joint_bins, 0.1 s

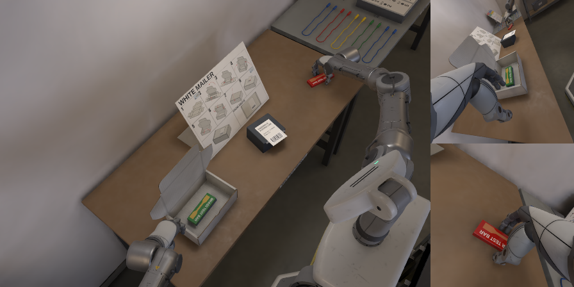R joints 21 77 -44 53 93 -28 2, 513 -851 16, 0 0 -100, 90 -44 0, 58, tips 13 14 134, 26 88 135, 6 88 135, -11 44 71. L joints 84 76 -103 129 86 -21 -5, 528 186 162, 1 -6 -100, -32 95 -6, 62, tips 12 -12 134, 26 -90 136, 7 -90 136, -11 -43 71. Torso joints 754. Base. Camera 96 428 1376, 37 -43 -82, -81 -58 -7

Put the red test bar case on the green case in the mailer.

128 128 128 128 128 128 128 99 129 130 128 128 126 128 128 125 128 128 128 128 128 128 128 128 128 128 128 152 128 128 128 128 128 128 128 128 128 128 128 128 128 128 128 128
